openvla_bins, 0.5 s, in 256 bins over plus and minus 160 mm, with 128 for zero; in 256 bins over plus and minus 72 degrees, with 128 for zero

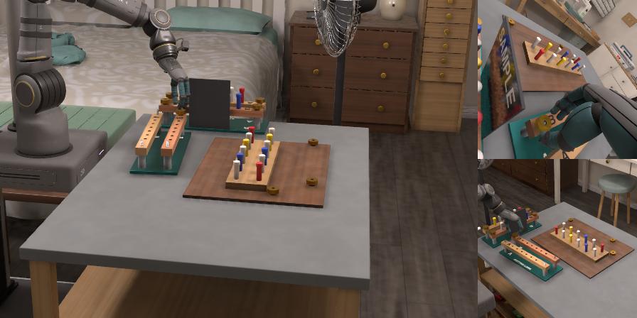R -153 -145 2047, -2 94 34, 49 31 -82, 30, tips 13 18 105, 18 61 106, 3 61 105. Base. Camera 662, 2 -94 -34

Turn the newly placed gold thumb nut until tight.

130 128 127 129 98 117 96 128 128 128 128 128 128 128 128 128 128 128 128
